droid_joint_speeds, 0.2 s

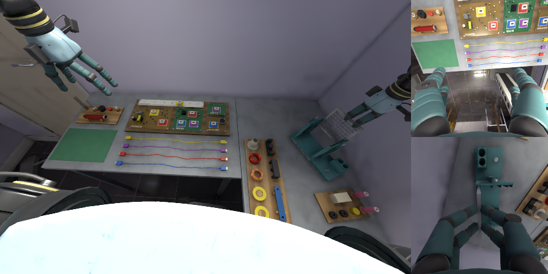R joints 96 64 -101 60 -84 86 58, 520 -515 220, 1 2 -100, -47 88 1, 0, tips 19 -8 130, 19 8 131, -19 8 131, -19 -8 131. L joints -6 112 21 107 116 -96 114, 396 387 384, 0 0 -100, 0 -100 0, 112, tips 19 66 131, 19 -66 131, -19 -66 131, -19 66 131. Torso joints 783. Base. Head 8 60. Camera 120 9 646, 50 7 -86, 14 -99 0

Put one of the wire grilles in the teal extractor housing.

[-0.27, -0.09, -0.21, -0.11, 0.15, -0.44, -0.05, 1.00, 0.000, 0.000, 0.000, 0.000, 0.000, 0.000, 0.000, 0.000, 0.000, 0.000, 0.000, 0.000, 0.01, -0.01, 0.00, 0.00, -0.01, 0.00, 0.00, 0.00, 0.000, 0.000, 0.000, 0.000, 0.000, 0.000, 0.000, 0.000, 0.000, 0.000, 0.000, 0.000, 0.001, 0.000, 0.000, 0.00, 0.00, 0.00]
